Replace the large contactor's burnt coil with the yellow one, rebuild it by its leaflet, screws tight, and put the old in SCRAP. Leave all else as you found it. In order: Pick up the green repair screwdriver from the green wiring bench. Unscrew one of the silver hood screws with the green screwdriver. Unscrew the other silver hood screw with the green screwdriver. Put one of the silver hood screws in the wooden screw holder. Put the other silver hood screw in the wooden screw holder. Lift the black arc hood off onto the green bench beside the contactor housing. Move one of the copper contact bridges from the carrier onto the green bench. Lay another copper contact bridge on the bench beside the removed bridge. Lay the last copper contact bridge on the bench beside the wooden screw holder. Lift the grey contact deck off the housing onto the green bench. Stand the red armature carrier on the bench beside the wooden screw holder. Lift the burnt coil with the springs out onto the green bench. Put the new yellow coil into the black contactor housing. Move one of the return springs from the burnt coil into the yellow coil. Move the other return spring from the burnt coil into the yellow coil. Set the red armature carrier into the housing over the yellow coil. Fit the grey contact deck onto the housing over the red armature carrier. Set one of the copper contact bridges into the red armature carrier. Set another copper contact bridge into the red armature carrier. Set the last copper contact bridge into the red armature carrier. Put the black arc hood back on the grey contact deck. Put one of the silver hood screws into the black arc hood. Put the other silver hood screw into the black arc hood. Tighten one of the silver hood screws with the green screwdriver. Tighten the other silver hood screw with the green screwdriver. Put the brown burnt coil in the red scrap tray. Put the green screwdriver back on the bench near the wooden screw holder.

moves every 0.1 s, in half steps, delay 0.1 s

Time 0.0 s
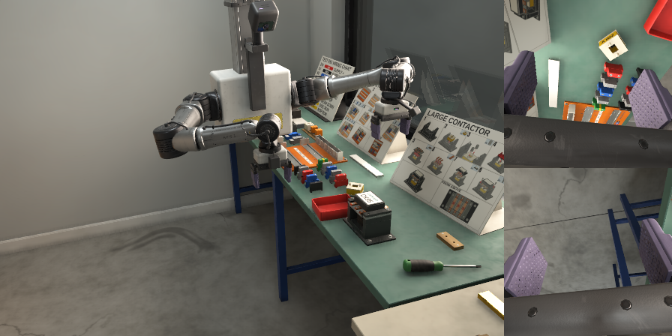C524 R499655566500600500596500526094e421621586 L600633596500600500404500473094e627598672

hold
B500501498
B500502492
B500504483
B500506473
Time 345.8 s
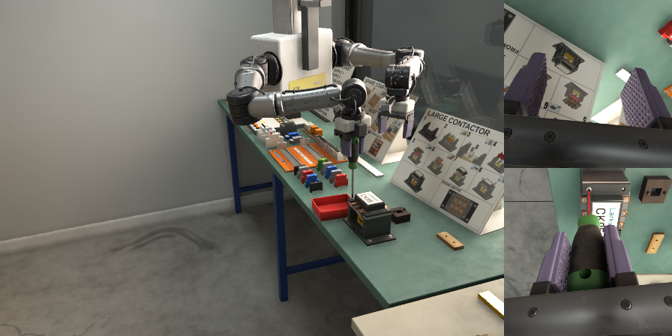C524 R561631558500600500599500511032e483595581 L601629588496600496430500571075e634589665

R504506500498622499500e504504500
R504506497500624500500
R505506496500624500500
R505506496499616502500
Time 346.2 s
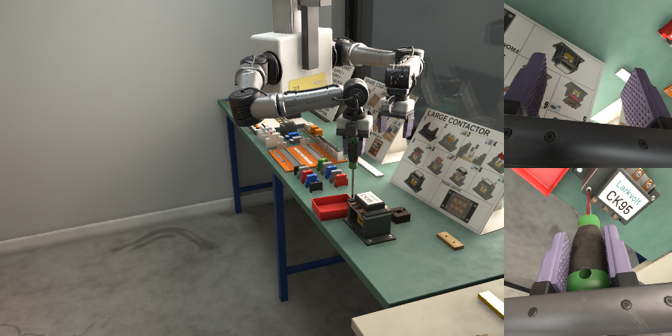C524 R562631558500600500578500437032e485597581 L600629588496600496430500571075e634588665

R501506498497574501500e500500500
hold
R498504499500506500500
hold
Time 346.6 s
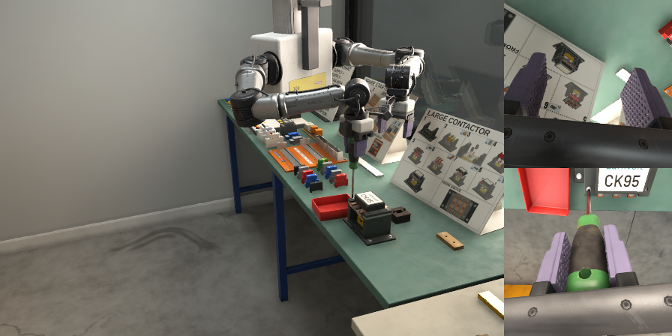C524 R563631558500600500545500410032e485596581 L600629588496600496430500571075e634589665

hold
R499496502
R499488502500492500500
R497488501500452500500
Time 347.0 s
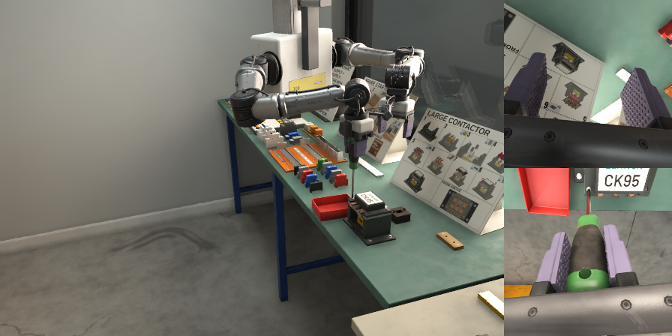C524 R563630558500600500545500411032e485596581 L601629588496600496430500571075e634588665

R496494503500406500500
R494500503500384500500
R494500503500380500500e491492500
R494500499500380500500
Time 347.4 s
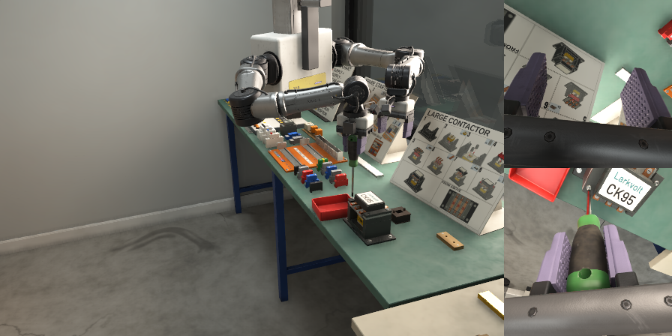C524 R562630559500600500591500459032e484595581 L600629588496600496430500571075e634589665

R493498496500380500500
R493500496500380500500
R495500497499380502500e496490500
R496500495499378502500
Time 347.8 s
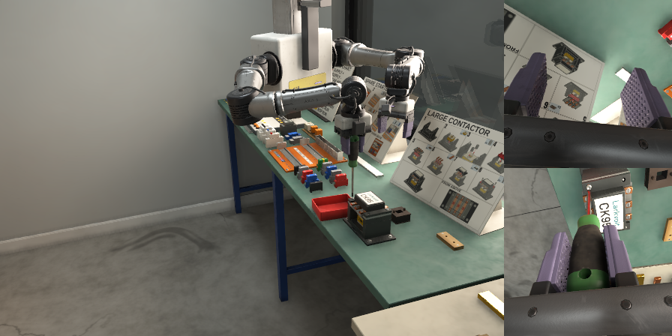C524 R560630558500600500589500545032e482594581 L600629588496600496430500571075e634588665

R498498495500378500500
R498500495502380501500
R498500495500380500500
R501500494500380500500e503492499
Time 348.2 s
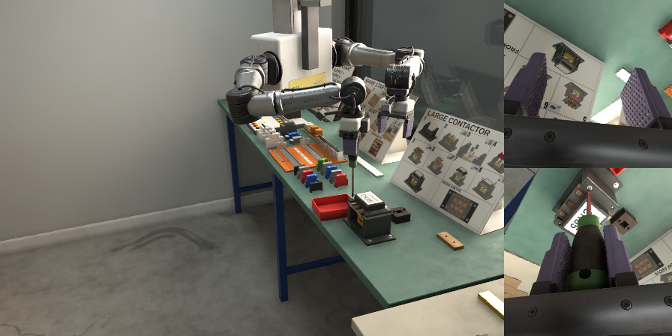C524 R560629557500600500509500600032e482594581 L600629588496600496430500571075e634588665

R502500492500378500500
R505498494500378500500
R506500497500380500500
R505500498500380500500
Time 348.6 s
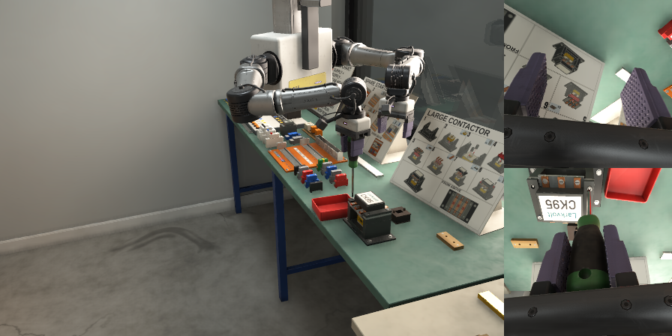C524 R560629556500600500436500576032e483593581 L600629588496600496430500571075e634588665

R505500498500380500500e504494500
R505498498500380500500
R507498499500378500500
R505502503500378500500
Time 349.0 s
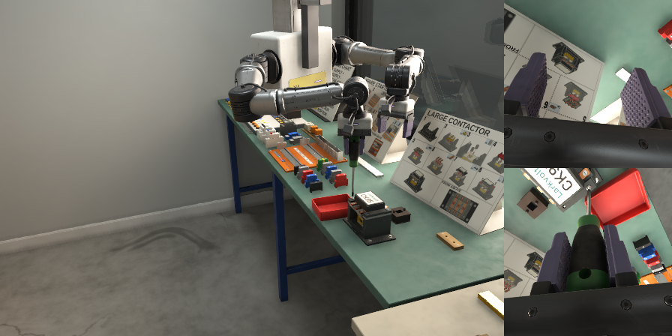C524 R562629555500600500401500486032e485593580 L600629588496600496430500571075e634588665

R504502505500388500500e505494498
R504508502500430500500
R500512500500482500500
R498510499500544500500
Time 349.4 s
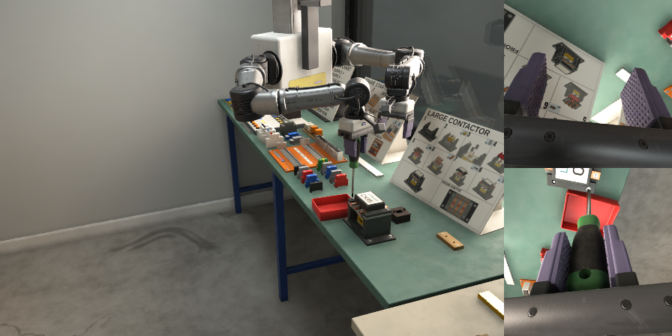C524 R562631556500600500421499438032e485593580 L600629588496600496430500571075e634588665

R495508497500594500500
R495506497500618500500
R494504499500614500500e493504501
R496504500500572500500
